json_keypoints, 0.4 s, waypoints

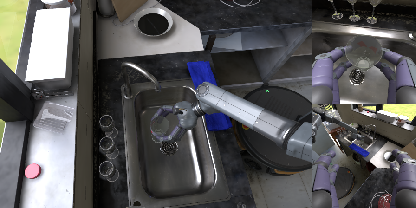R 532 -91 1242, 2 83 -56, 100 -4 -1, 151, tips 22 -87 176, 22 87 176, -22 87 176, -22 -87 176. L 519 667 720, 48 60 -64, 78 -62 0, 58, tips 22 39 176, 22 -38 175, -22 -38 175, -22 38 175. Camera 346 944 1590, 26 -37 -89, -79 -61 2
{"right": {"points": [529.1, -189.9, 1309.6, 446.2, -87.9, 1242.9, 617.4, -93.9, 1241.1], "thumb": [22.1, -87.4, 176.0], "index": [22.1, 87.2, 176.1], "middle": [-22.1, 87.2, 176.1], "ring": [-22.1, -87.2, 176.1]}, "left": {"points": [461.7, 595.2, 797.2, 549.5, 642.8, 720.2, 488.5, 691.1, 719.8], "thumb": [22.2, 38.6, 175.6], "index": [22.1, -38.3, 175.2], "middle": [-22.1, -38.3, 175.2], "ring": [-22.1, 37.5, 175.1]}}

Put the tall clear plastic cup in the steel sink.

{"right": {"points": [529.2, -190.3, 1309.7, 446.3, -88.2, 1243.1, 617.5, -94.2, 1241.2]}, "left": {"points": [515.3, 538.8, 755.0, 594.4, 595.5, 678.0, 543.2, 631.9, 677.9], "thumb": [22.1, 30.9, 173.6], "index": [22.1, -27.3, 173.2], "middle": [-22.1, -27.1, 173.0], "ring": [-22.1, 27.2, 172.9]}}
